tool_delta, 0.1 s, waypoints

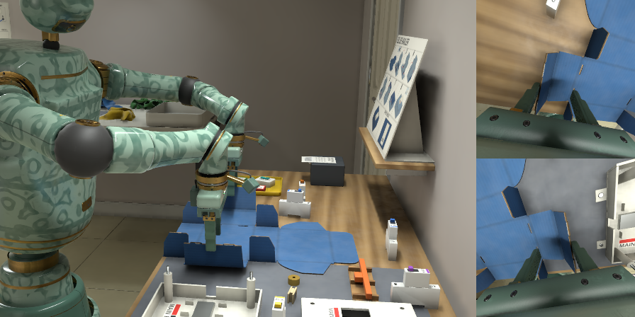R -50 450 1057, 1 100 9, -11 9 -99, 60. L -14 450 1397, -1 100 -9, -10 -9 -99, 60. Base. Camera 533, 0 25 97, 100 -1 0

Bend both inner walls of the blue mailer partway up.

R499459474507500500479 L499542474493500500479 B500500500
